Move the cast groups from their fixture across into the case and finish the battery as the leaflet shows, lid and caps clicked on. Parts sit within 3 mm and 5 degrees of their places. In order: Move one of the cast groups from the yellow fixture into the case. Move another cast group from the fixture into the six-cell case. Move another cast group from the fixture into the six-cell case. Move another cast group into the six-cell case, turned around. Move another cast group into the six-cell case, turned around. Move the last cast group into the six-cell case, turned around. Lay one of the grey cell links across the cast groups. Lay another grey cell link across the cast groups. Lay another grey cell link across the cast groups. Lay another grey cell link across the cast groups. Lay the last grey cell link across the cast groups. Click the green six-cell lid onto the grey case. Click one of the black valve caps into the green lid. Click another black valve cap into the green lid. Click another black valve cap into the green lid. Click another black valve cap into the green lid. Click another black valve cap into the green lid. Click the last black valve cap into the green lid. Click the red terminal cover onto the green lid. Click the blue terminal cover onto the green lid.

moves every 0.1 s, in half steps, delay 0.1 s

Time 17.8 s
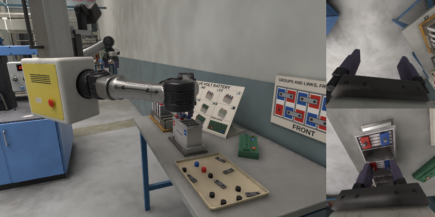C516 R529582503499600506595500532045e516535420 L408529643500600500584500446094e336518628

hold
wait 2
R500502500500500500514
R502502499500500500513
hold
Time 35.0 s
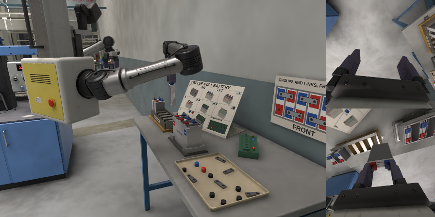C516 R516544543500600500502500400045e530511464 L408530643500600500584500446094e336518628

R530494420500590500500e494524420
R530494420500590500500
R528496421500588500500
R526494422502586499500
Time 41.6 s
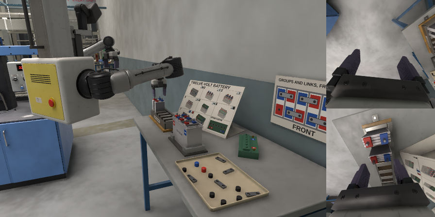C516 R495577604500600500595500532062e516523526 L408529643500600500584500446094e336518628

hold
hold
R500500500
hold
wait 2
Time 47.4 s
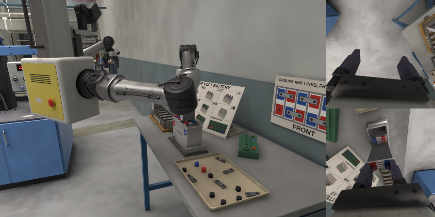C516 R531550496500600500405500468045e518536422 L408529643500600500584500446094e336518628

R502504504
R501512502503500501500
R500520500
R502536499
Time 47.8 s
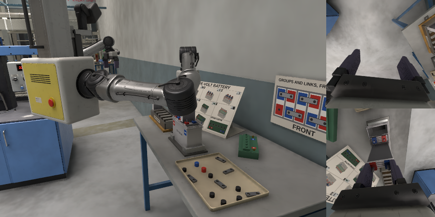C516 R532553496500600502405500468045e517537422 L408529643500600500584500446094e336518628

R502556499e491520491
R502578499e487526484
R500590500e486520480
R500582500e489510487
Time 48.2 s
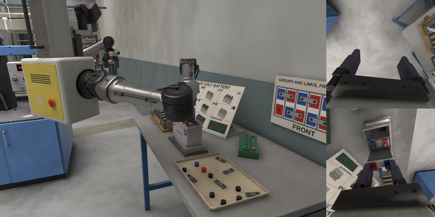C516 R532571496500600502405500468045e514542418 L408529643500600500584500446094e336519628

R502564499e493508495
R503542501
R502524499
R502508499
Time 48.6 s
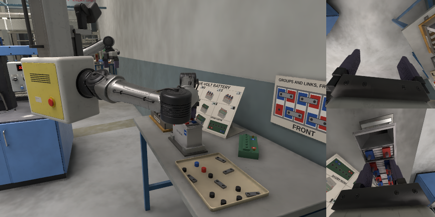C516 R532582496500600502405500468045e513543416 L408529643500600500584500446094e336518628

hold
hold
R500500500500500500515
R500500500500500500513
hold
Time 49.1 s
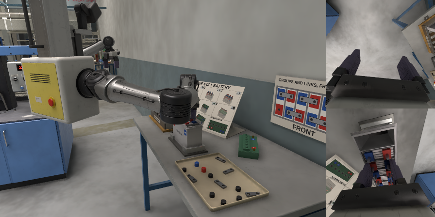C516 R532583496499600501405500468045e513543416 L408529643500600500584500446094e336518628

hold
hold
hold
R500498500
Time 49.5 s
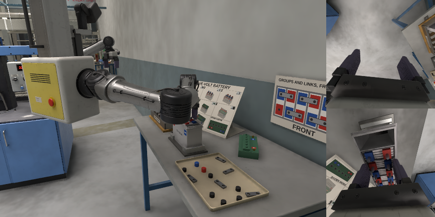C516 R532583496499600502405500468058e513543416 L408529643500600500584500446094e336518628

R500484500
R499468503500498500504
R496460513500490500500
R490464530500478500500
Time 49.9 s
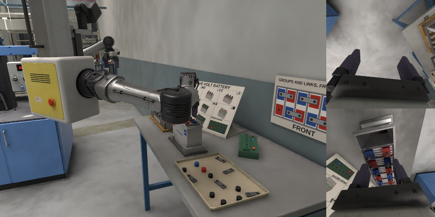C516 R532578497499600502406500467059e514542417 L408530643500600500584500446094e336518628

R481476556499458498500
R471492581500440500500
R465500600498426501500
R463500610498416501500
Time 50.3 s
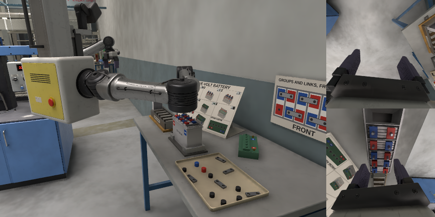C516 R527574510499600501423500436062e523531432 L408530643500600500584500446094e336518628

R461500615500414500500
R460500616502414499500e530440623
R460500616502412499500
R461498615500412500500
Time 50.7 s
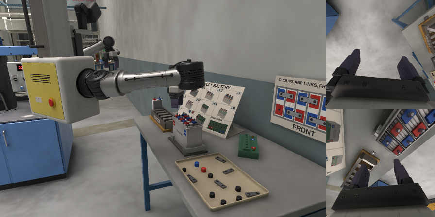C516 R519574532499600500470500405062e529521451 L408530643500600500584500446094e336518628

R460498616500414500500
R460500616501414502500e494474626
R461500615501414502500e485478622
R461500615502414499500
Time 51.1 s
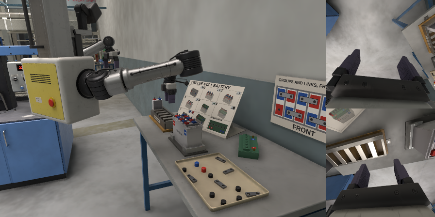C516 R510574560499600499541499409062e529513486 L408529643500600500584500446094e336518628

R460498616502412499500
R461500615502412499500
R461500615502414499500e458508613
R461500615500414500500e450508610
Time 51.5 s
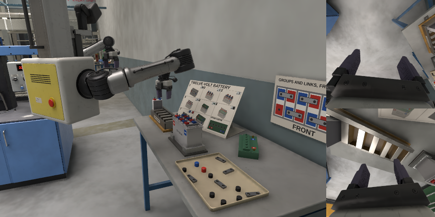C516 R502574582500600499584500446062e525513505 L408529643500600500584500446094e336518628

R462498613500416500500e444514604
R466500606502420499500e444522593
R470500589502434499500e447522578
R478502569502450499500e453512559
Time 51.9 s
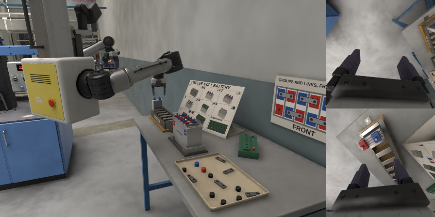C516 R493574609500600499599500512062e510518532 L408529643500600500584500446094e336518628

R489512541502468499500e472514534
R497518517502486499500e488512517
R502514504500496500500e497508504
R503504501
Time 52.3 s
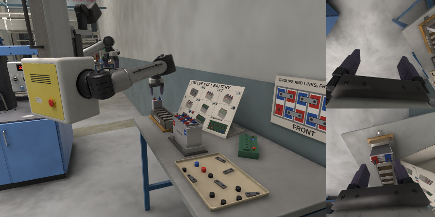C516 R490577616500600500595500532062e506520537 L408529643500600500584500446094e336518628

hold
hold
hold
R501512502
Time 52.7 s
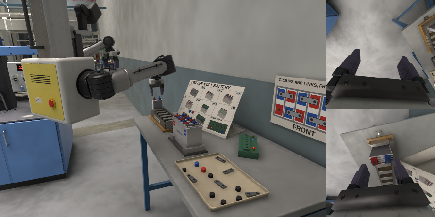C516 R491577616500600500595500532062e506520537 L408529643500600500584500446094e336518628

R504522503
R501526502
R500524500502502499474
R500516500
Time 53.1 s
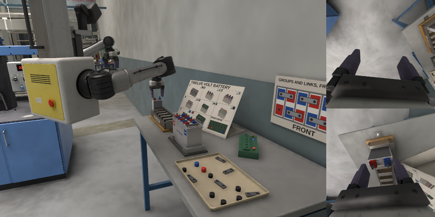C516 R491581617500600500595500532062e506522537 L408529643500600500584500446094e336518628

R500506500500500500500
hold
hold
hold
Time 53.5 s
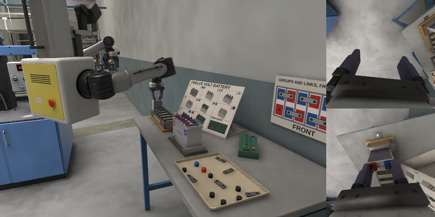C516 R491583617500600500595500532045e506524537 L408529643500600500584500446094e336518628

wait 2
R500496500
R500486500
R500472500
R501442502
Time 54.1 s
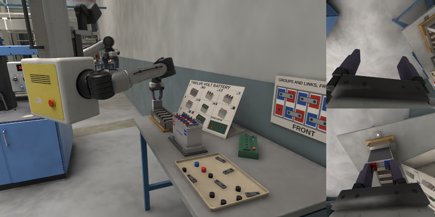C516 R491581616500600500595500532045e506523537 L408530642500600500584500446094e336519628

R504414503e496452496
R503384501500502500500
R504372496500506500500
R508382480502514499500
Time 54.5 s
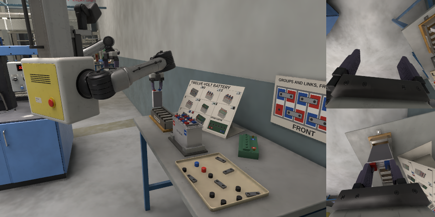C516 R491563616500600500595500531045e505515536 L408529642500600500584500446094e336518628

R514402462502526499500e516446461
R523432435500542500500e532452439
R531458415500556500500e547464419
R538482396500570500500e556476401
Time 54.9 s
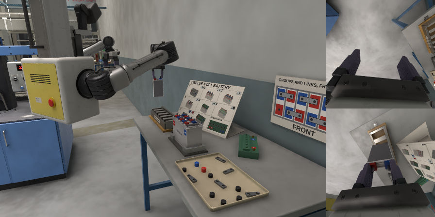C516 R494545606500600500600500507045e509504528 L408530643500600500584500446094e336518628

R540490384500578500500e556482387
R544496378498582501500e552490380
R543496376499584503500e544494378
R544496378501584502500e536500375
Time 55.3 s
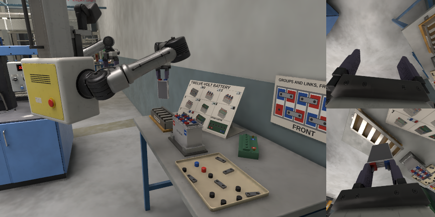C516 R504544577500600500583500444045e523500497 L408529642500600500584500446094e336518628

R544496378500582500500e529508374
R543496376500582500500e522516373
R543496376500584500500e514526372
R543498376500584500500e506536374
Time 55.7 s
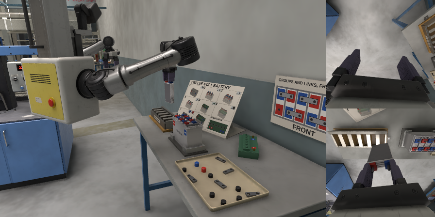C516 R512544554501600501542500409045e527502477 L408529643500600500584500446094e336518628

R545498375501584502500e500548375
R544496378501584502500e493556378
R544496378500584500500
R544498378498582501500
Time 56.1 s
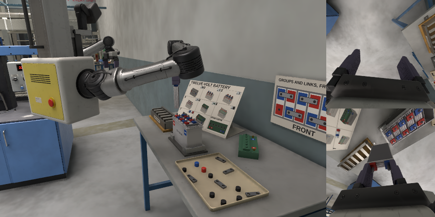C516 R521544527500600501481501402045e527511450 L408530642500600500584500446094e336518628

R542498383500578500500
R530498416500556500500
R516496456500530500500
R512494479500518500500
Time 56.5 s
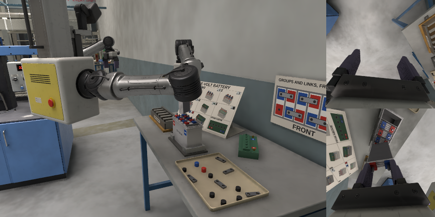C516 R528544505500600500437500423045e522529430 L408530642500600500584500446094e336518628

R511494481500516500500
R509496478499514498500
R508496476499514498500
R509496478500516500500
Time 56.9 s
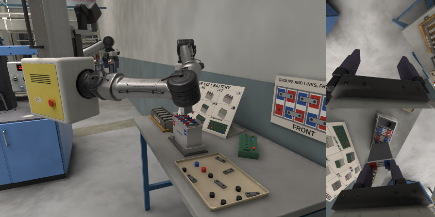C516 R530544500500600500428500430045e521532427 L408530642500600500584500446094e336518628

R510494479500516500500
R510494479500514500500e490506485 Le502500499
R511496477500514500500e488500479 Le502500499
R513496464498524501500e481498471 Le500502500
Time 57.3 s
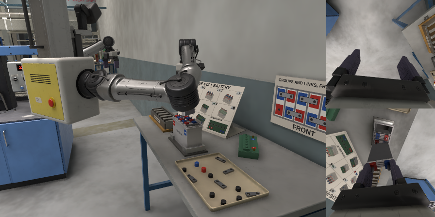C516 R532544496500600500421500439045e519534423 L408529643500600500584500446094e336518628

R519494448500534500500e473500460 Le500502500
R520494441499538498500e471500456
R519506448499534498500e468502458 Le500500500
R514516462500526500500e473504464
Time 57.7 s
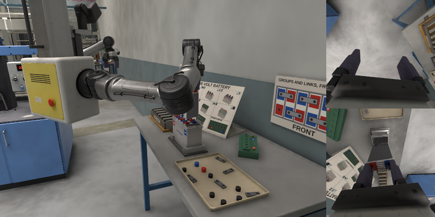C516 R535545486500600500409500459045e514534417 L408529642500600500584500446094e336519628

R507522479500514500500e481500476
R504518494500506500500e487496484
R502508499
hold
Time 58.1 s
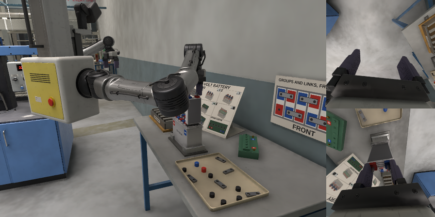C516 R536550482500600500405500468045e509534411 L408529643500600500584500446094e336518628

hold
hold
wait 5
R503500501503500501500
R503504501
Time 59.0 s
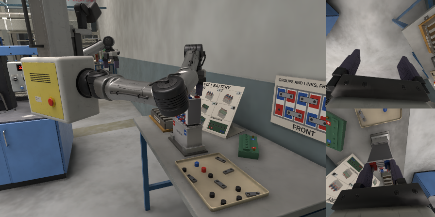C516 R536550482500600500405500468045e509534411 L408529643500600500584500446094e336518628

R502512499e493492490 Le502500499
R502520499e490490489
R502536499
R503552501
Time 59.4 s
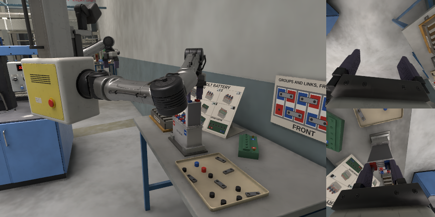C516 R536556482500600501405500468045e507533409 L408529643500600500584500446094e336518628

R500578500
R500592500
R500584500
R502562499e498504496
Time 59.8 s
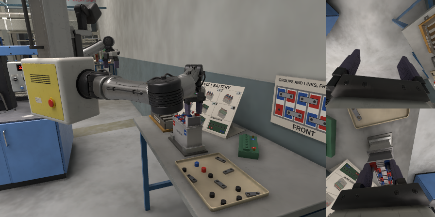C516 R536575482500600501405500468045e505532406 L408529643500600500584500446094e336518628

R502542499e499506498
R502524499
R502508499
R502498499
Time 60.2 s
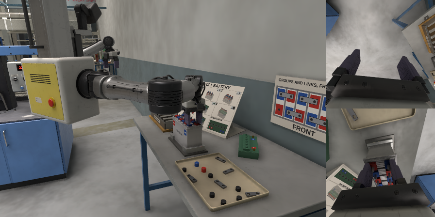C516 R536582482500600501405500468045e505533406 L408529643500600500584500446094e336518628

hold
hold
R500502500500500500514
R500502500500500500513
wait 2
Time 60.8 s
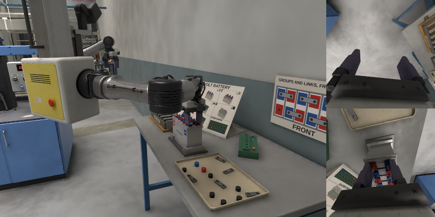C516 R536582482500600501405500468047e505532406 L408529643500600500584500446094e336518628

hold
hold
R500490500
R500472500
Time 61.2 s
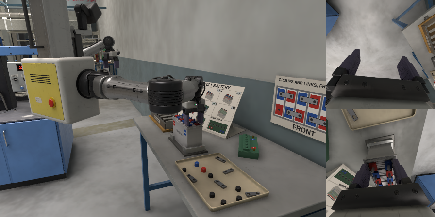C516 R536583482500600501405500468058e505532406 L408530643500600500584500446094e336518628

R500460500
R500456500
R500466500
hold
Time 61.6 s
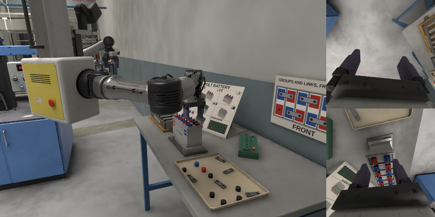C516 R536574482500600501405500468058e505532406 L408529643500600500584500446094e336518628

hold
R500500500
hold
B500500495
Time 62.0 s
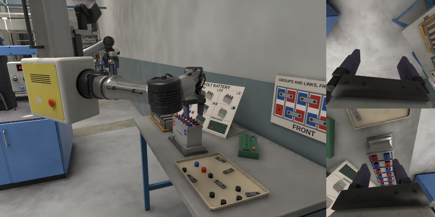C516 R537573482500600501405500468058e505532406 L408529643500600500584500446094e336518628

B500500480
B501501463
B501501450
B501501449
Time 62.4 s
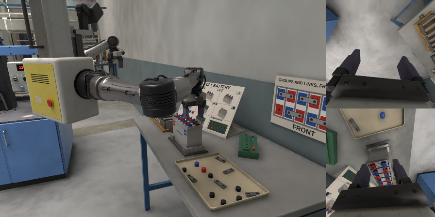C516 R535573471500600501403500475058e500532400 L419529641500600500580500440094e344518631

B500501458
B500501477
hold
hold
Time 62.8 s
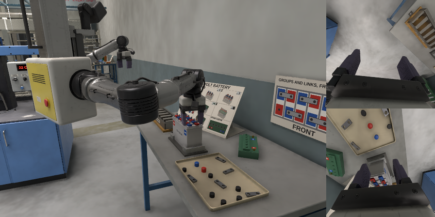C516 R531573455500600501401500485058e487532387 L434530636500600500574500432094e360518635

hold
hold
hold
hold
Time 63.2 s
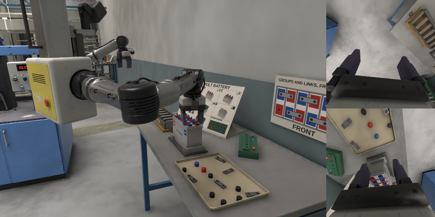C516 R531573456500600501401500485058e487532387 L433530637500600500574500432094e360518635

R501500502500498500497
R504500500500488500507
R513500498500474500500
R524500499500452500500
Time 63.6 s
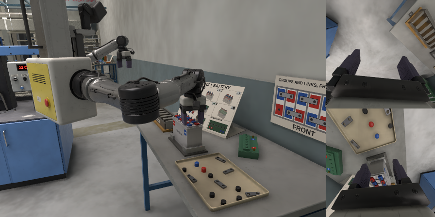C516 R532573456500600501402500478055e488532387 L433529637500600500574500432094e360518635

R533500499500432500500
R540500500500418500500
R542500499497412499500
R542500499499412498500e521504516
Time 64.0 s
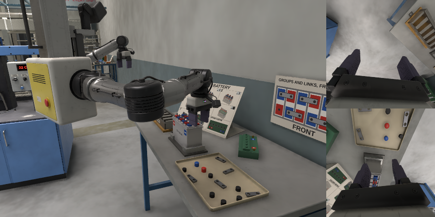C516 R540573456499600501426500432055e491532390 L433529637500600500574500432094e360518635

R542500499500410500500e521508516
R544500498500410500500e521504519
R544504498499410498500e522502518
R542516499499410498500
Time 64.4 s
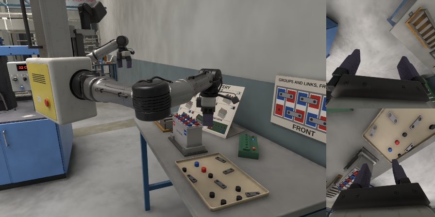C516 R550574455499600500493500400055e496533394 L434529637500600500574500432094e360518635

R540532500499412498500
R536558500500424500500
R529578499500440500500
R520586499499458498500
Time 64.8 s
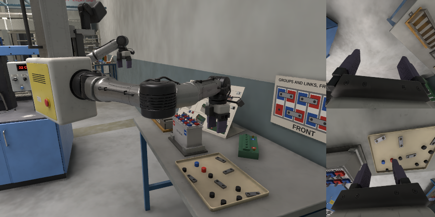C516 R558585455500600500547500412055e500533398 L434529637500600500574500432094e360518635

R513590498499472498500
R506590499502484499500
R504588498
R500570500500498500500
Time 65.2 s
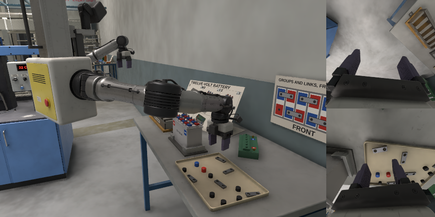C516 R560605455500600500559500419055e503534401 L433529637500600500574500432094e360518635

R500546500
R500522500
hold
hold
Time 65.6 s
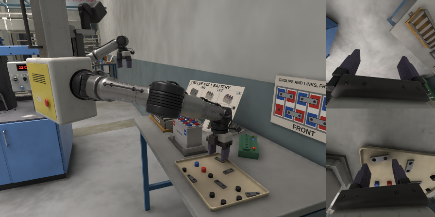C516 R560611455500600500560500420055e505535403 L433529637500600500574500432094e360518635

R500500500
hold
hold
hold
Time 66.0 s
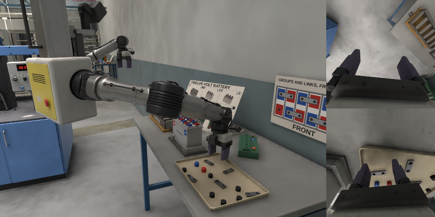C516 R560611455500600500560500420055e505535403 L433529637500600500574500432094e360518635

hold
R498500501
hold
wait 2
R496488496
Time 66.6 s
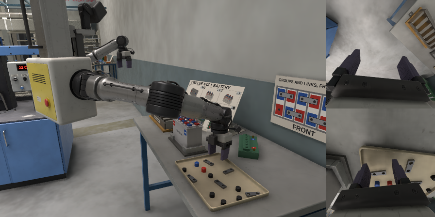C516 R560611455500600500560500420055e505535403 L433529637500600500574500432094e360518635

R486478485500502500497
R461484461500504500507
R437494436500506500500e438486439
R416500417500506500500e420482428
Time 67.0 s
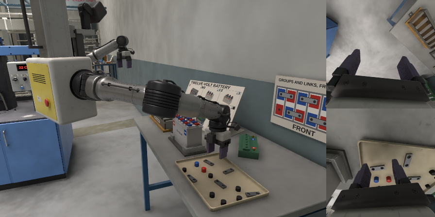C516 R556608451500600500558499419053e501533398 L434529637500600500574500432094e360518635

R408502410500506500500e406478428
R413502416501508502500e410474440
R425504426501508502500e419478453
R451510451
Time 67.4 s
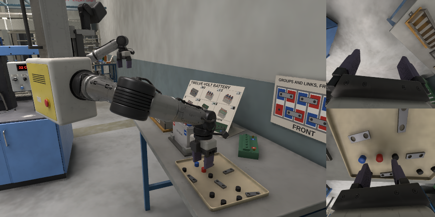C516 R535608431500600500553500415052e477528381 L433530637500600500574500432094e360519635

R477520476
R495516494
hold
R500500500
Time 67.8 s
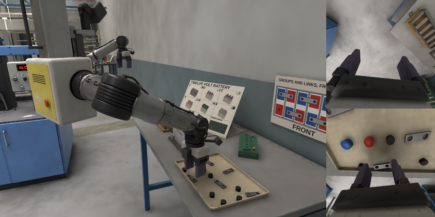C516 R530611426501600500553500415052e475527380 L433529637500600500574500432094e360519635

hold
hold
hold
R502512499
